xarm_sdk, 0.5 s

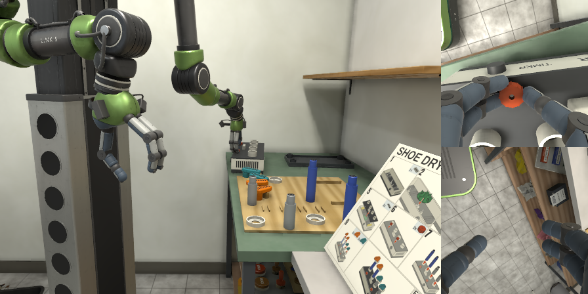R 198 -219 239, 37 0 -93, 93 0 37, 60, tips 0 -39 145, 12 38 146, -12 38 146. L 132 667 93, 0 1 -100, 3 100 1, 16, tips 0 16 145, 12 -15 146, -12 -19 146. Base. Camera 520 -685 396, -32 92 -21, 94 33 1
right.set_servo_cartesian([197.8, -218.5, 239.5, 158.2, 0.0, 90.0])
right.set_gripper_position(402)
right.move_thumb(0.0, -39.1, 145.1)
right.move_index(11.5, 37.6, 146.3)
right.move_middle(-11.5, 37.6, 146.3)
left.set_servo_cartesian([131.6, 667.5, 93.2, 179.6, 0.0, 178.1])
left.set_gripper_position(107)
left.move_thumb(0.0, 16.0, 144.7)
left.move_index(11.5, -15.1, 145.9)
left.move_middle(-11.5, -18.8, 146.3)
base.move(0.0, 0.0, 0.0)

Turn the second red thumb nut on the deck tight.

right.set_servo_cartesian([198.3, -218.5, 239.4, 158.2, 0.0, 90.0])
right.set_gripper_position(405)
right.move_thumb(0.0, -39.6, 144.9)
right.move_index(11.5, 37.4, 146.4)
right.move_middle(-11.5, 37.4, 146.4)
left.set_servo_cartesian([131.6, 669.9, 96.4, 179.8, 0.1, 213.0])
left.set_gripper_position(183)
left.move_thumb(0.0, 23.0, 145.0)
left.move_index(11.5, -22.2, 146.3)
left.move_middle(-11.5, -25.6, 146.8)
base.move(0.1, -0.2, 0.0)
